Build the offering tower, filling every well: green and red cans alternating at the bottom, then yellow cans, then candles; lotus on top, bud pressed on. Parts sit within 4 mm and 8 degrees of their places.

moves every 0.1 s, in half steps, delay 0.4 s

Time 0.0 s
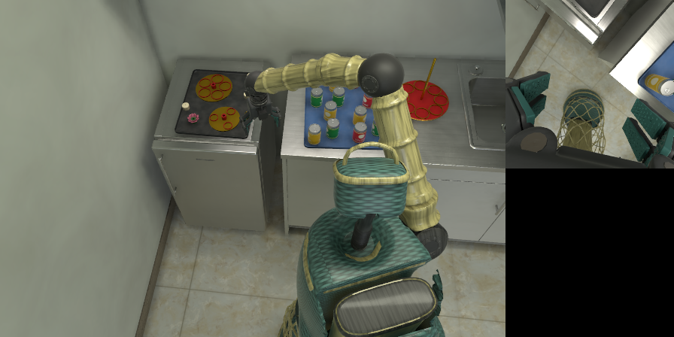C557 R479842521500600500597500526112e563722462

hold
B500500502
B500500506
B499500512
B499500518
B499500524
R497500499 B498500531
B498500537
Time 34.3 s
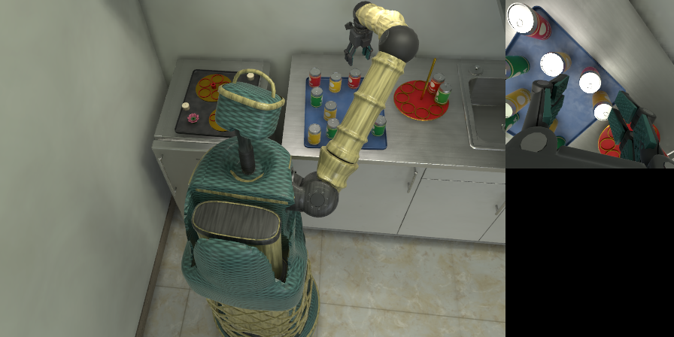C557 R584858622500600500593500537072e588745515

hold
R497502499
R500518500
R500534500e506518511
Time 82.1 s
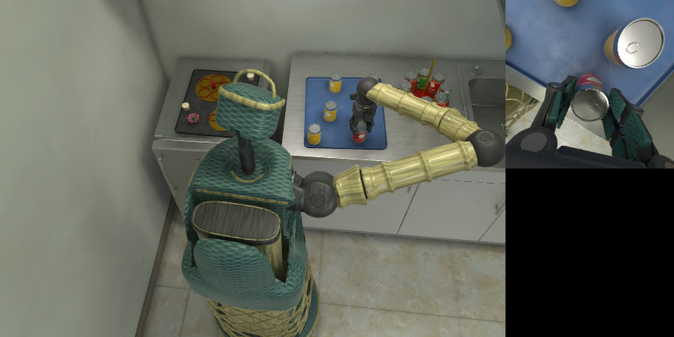C557 R580879544500600500598500521050e650794450

R588484556500480500500e502508504
R590484556501480497500e499500510
R588482556501480497500e497496515
R588484556501480497500e497496520
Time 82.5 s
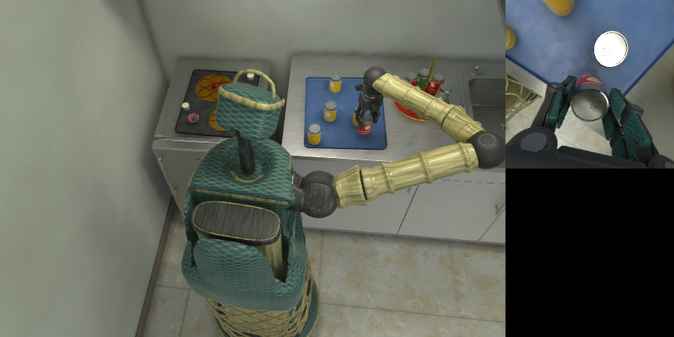C557 R588869549500600500597500526050e650792448

R588486556501480497500
R591484557502480499500
R588490556502480499500
R582498553501482497500
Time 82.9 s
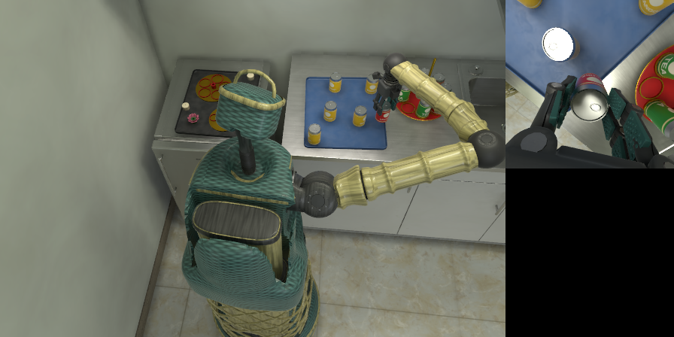C557 R607866561499600499592501540050e650793450

R564516542501488497500
R546532530501494497500e499512523
R525544516
R508544507
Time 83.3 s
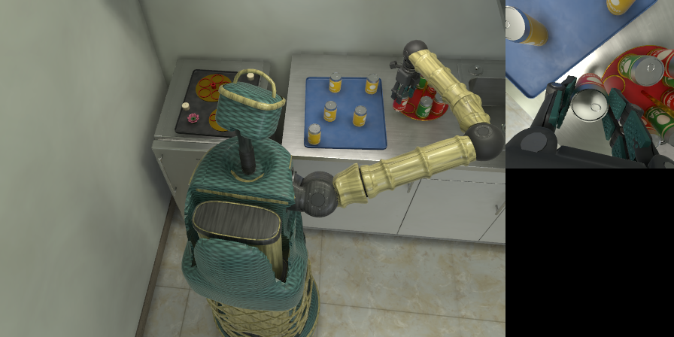C557 R627863573499600500585501553050e649791456

R500528500
hold
hold
hold
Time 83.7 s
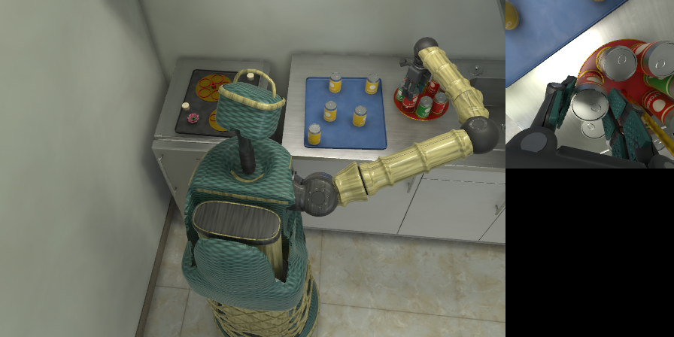C557 R638870580500600499581501558050e648793462

R498506501
R499512503
R498514501
R498510501
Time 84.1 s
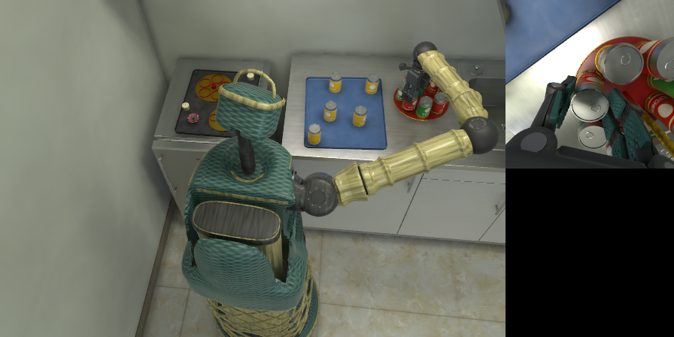C557 R638874580500600500581500558050e648793462

hold
R500502500502498499515
hold
R497502499500500500500
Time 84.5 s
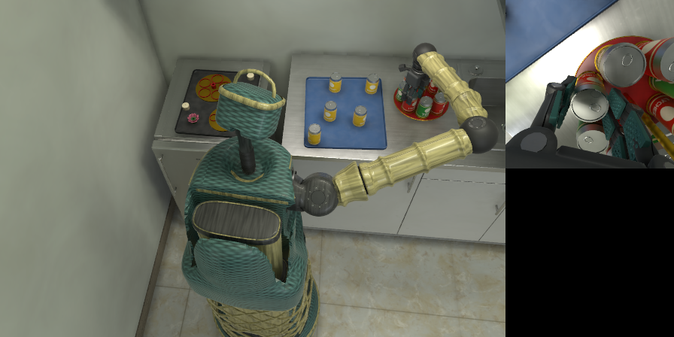C557 R638876581500600499581500558050e648794463

R497498499
R497494499
R498472501
R496446500
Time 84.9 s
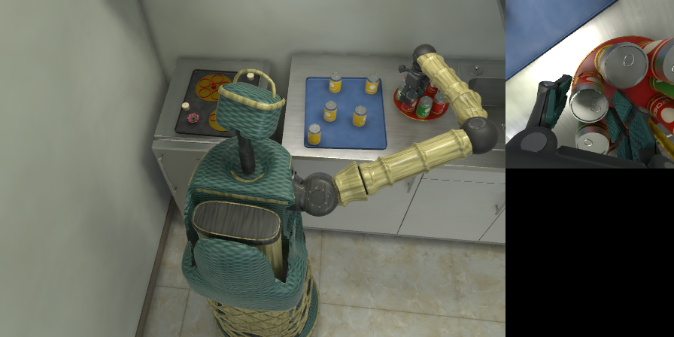C557 R638877581500600500581499559065e648794463

R488428502e495482496
R473424506e494480501
R449436515e489474513
R426456523501500502500
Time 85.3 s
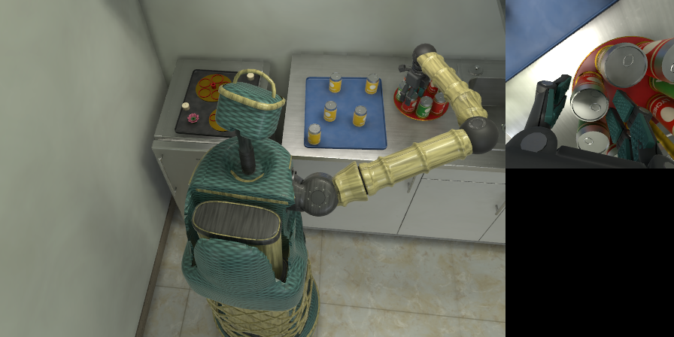C557 R638875581500600500581500559065e648793463

R405478527502500504500
R397494529504502503500
R395504528506502503500e483484539
R396510530508502507500e485492538
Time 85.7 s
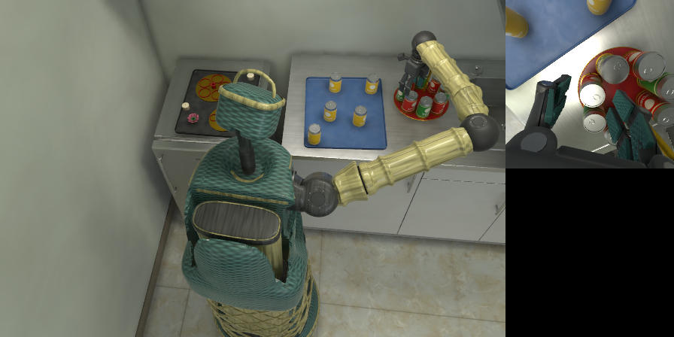C557 R633860582500600501581499558065e647789463

R396514530509504509500e485490538
R396514530509504509500e481486540
R393512529511502508500e479488541
R391512530511502508500e478492544
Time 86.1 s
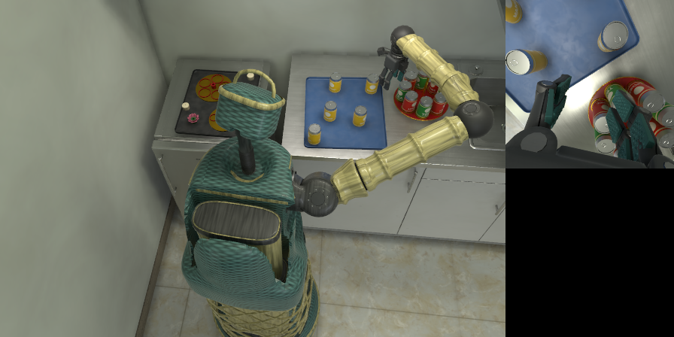C557 R611858588499600503582499558065e643783471

R393514529511504508500e476490548
R396514530511504508500e474488548
R396514530511502508500e471490550
R396512530511502508478e469490551
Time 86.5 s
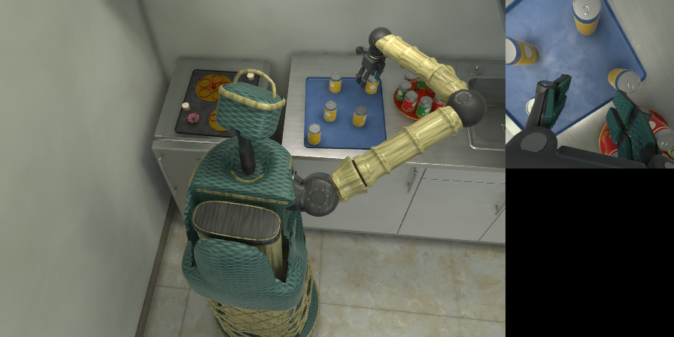C557 R589861595494599510583500556065e638780480

R394512531511502508500e465490553
R393512529511502508500e460488556
R396514530511502508500e457488555
R396512530511504508500e454488557
